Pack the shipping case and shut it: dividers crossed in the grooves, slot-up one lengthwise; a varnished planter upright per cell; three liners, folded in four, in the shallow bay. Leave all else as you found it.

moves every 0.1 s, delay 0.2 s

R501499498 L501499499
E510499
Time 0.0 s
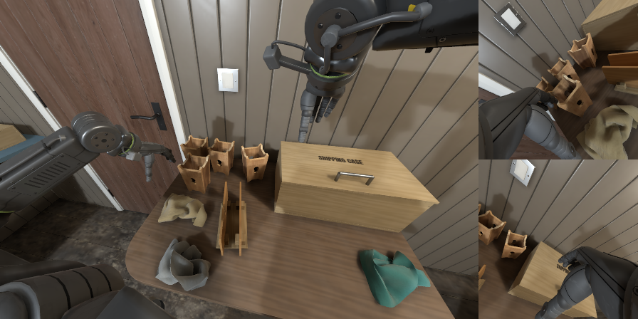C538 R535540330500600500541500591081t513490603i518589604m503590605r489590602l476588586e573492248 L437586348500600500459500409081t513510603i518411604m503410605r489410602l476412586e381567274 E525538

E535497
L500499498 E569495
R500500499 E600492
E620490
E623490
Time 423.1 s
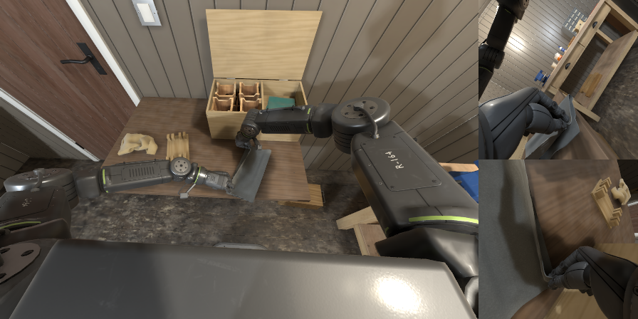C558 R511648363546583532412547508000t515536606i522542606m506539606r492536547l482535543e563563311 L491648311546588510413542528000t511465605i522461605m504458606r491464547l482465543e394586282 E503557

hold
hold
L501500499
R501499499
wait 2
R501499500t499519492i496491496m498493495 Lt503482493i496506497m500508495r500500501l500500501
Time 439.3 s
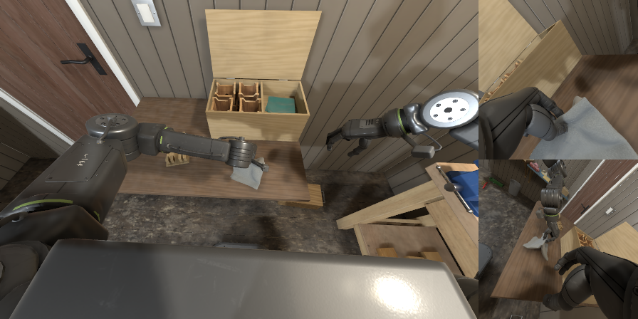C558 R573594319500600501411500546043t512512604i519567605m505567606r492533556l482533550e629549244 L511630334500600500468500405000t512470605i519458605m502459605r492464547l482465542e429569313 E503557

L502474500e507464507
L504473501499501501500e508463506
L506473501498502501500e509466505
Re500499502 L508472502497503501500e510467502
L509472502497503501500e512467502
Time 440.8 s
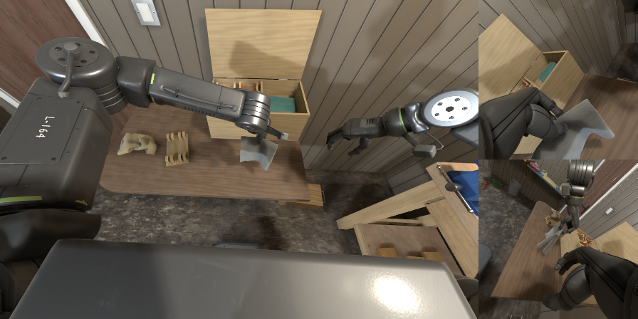C558 R573594319500600501411500546043t512512604i519567605m505567606r492533556l482533550e629549244 L518605336497600494462493408000t512470605i519458605m502459605r492464547l482465542e436540316 E503557

hold
hold
hold
L498499499
L497500499
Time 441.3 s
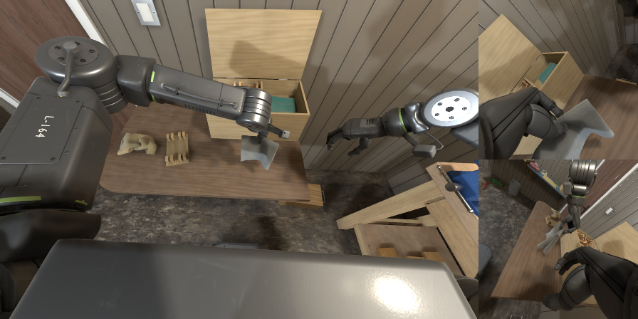C558 R573594319500600501411500546043t512512604i519567605m505567606r492533556l482533550e629549244 L519604337497600493462493408000t512470605i519458605m502459605r492464547l482465542e436540316 E503557

hold
hold
L498499499
hold
hold
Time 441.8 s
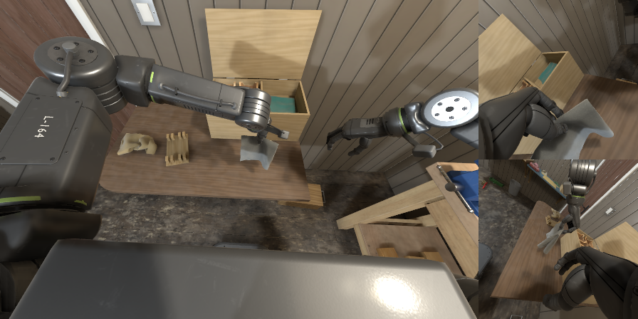C558 R573594319500600501411500546043t512512604i519567605m505567606r492533556l482533550e629549244 L518604337497600493462493408000t512470605i519458605m502459605r492464547l482465542e436540316 E503557

B503498500
B511493500
B524486500
B535478500
R503503504499500501500 B544473501
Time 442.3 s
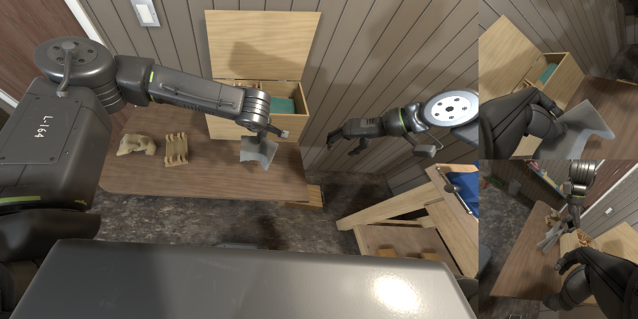C557 R573593320501600501411500546043t512512604i519567605m505567606r492533556l482533550e629549245 L519604338497600494462494408000t512470605i519458605m502459605r492464547l482465542e436541317 E503557

B549470501
B550469501
R498498498 B547470500
B541474500
B532480500
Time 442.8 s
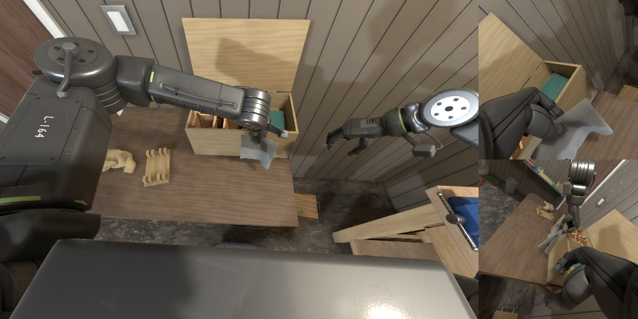C558 R573594319499600500411499546043t512512604i519567605m505567606r492533556l482533550e629549243 L518604336497600493462492408000t512470605i519458605m502459605r492464547l482465542e435540315 E503557

B521487501
hold
hold
hold
hold
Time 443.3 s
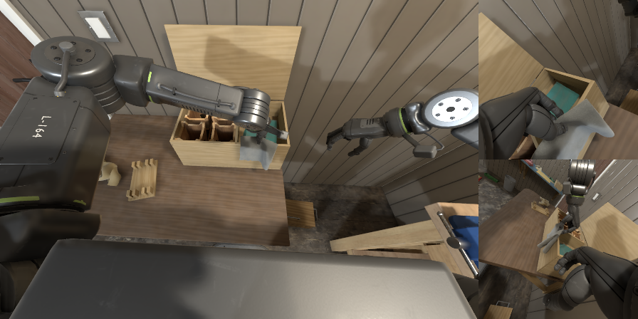C558 R572594318499600500411499546043t512512604i519567605m505567606r492533556l482533550e628549243 L517604336497600493462493408000t512470605i519458605m502459605r492464547l482465542e435540315 E503557

hold
hold
hold
hold
hold
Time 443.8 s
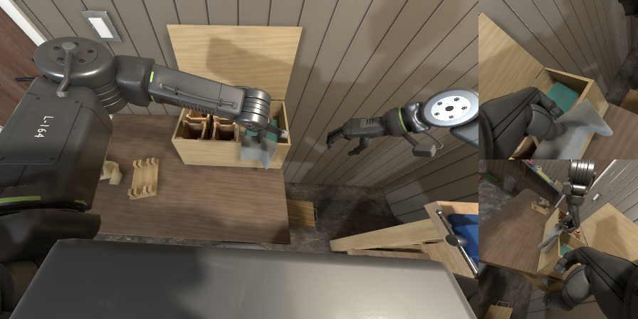C558 R573594319499600500411499546043t512512604i519567605m505567606r492533556l482533550e629549244 L518604337497600493462493408000t512470605i519458605m502459605r492464547l482465542e436540316 E503557

hold
hold
hold
hold
L499499499
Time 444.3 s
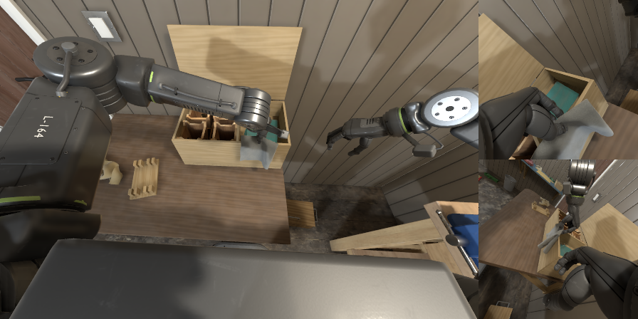C558 R573594319499600500411499546043t512512604i519567605m505567606r492533556l482533550e629549244 L518604337497600493462493408000t512470605i519458605m502459605r492464547l482465542e436540316 E503557

L499499500
L500498502499499500500
L500497504499498500500
L501495506498497500500
L501494509498496501500
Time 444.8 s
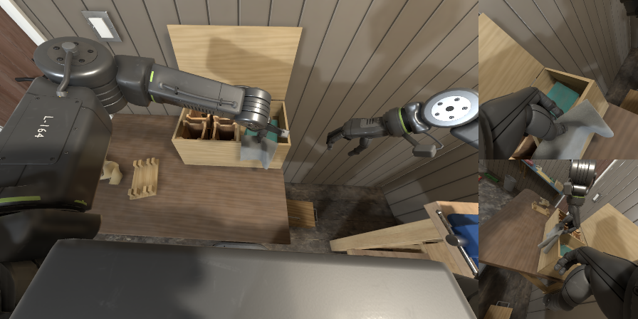C558 R573594319500600500411499546043t512512604i519567605m505567606r492533556l482533550e629549244 L518604337497600493462492408000t512470605i519458605m502459605r492464547l482465542e436540316 E503557

L502492511497495501500
L503491514497493501500
L503490517497492501500e513491500
L504491520496491501500e516486499
L504492522496491501500e518487499
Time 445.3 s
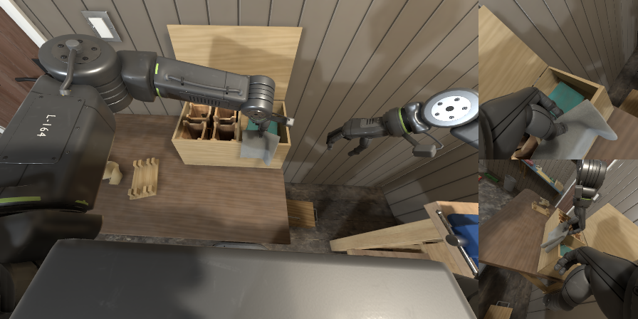C558 R573594319500600500411499546043t512512604i519567605m505567606r492533556l482533550e629549244 L520601343496599488471487405000t512470605i519458605m502459605r492464547l482465542e439539316 E503557

L503495525496492501500
L503498527497493501500
L502504528497494500500
L502508529498495500500
L501512528498496500500
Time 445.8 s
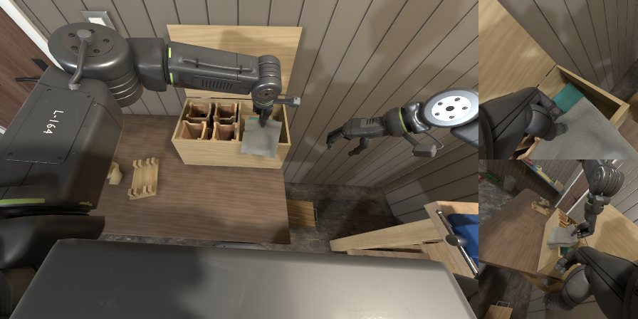C558 R573594319500600500411499546043t512512604i519567605m505567606r492533556l482533550e629549244 L521599353496598482481482404000t512470605i519458605m502459605r492464547l482465542e446537317 E503557

L501513528499496500500
L501514526499496500500
L500514524499497500500
L500514520499498500500
L500514518499498500500
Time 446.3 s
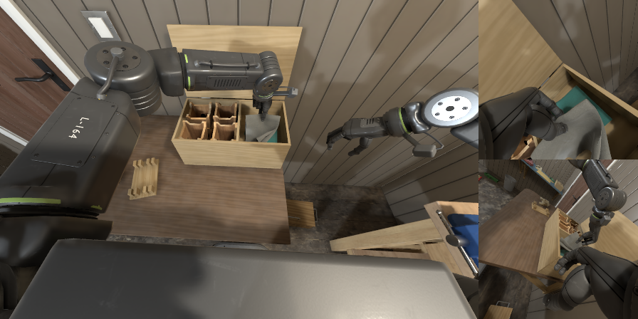C558 R573594319500600500411499546043t512512604i519567605m505567606r492533556l482533550e629549244 L522605365497598478487478403000t512470605i519458605m502459605r492464547l482465542e453544317 E503557

L500514514498499500500
L500514512
L499513509499500500500
L499511508499500500500
L499508505
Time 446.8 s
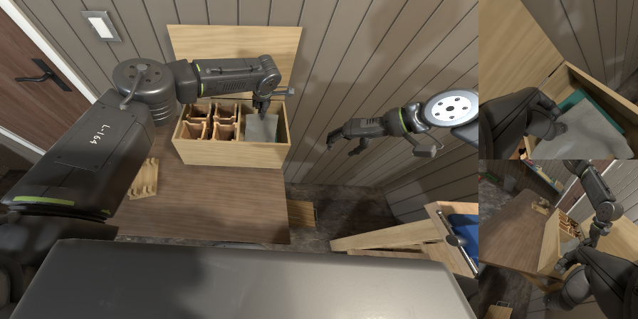C558 R573594319500600500411499546043t512512604i519567605m505567606r492533556l482533550e629549244 L523611371497597476488476404000t512470605i519458605m502459605r492464547l482465542e458549317 E503557

L499505503
L499503501e505509500
L499501500
hold
hold
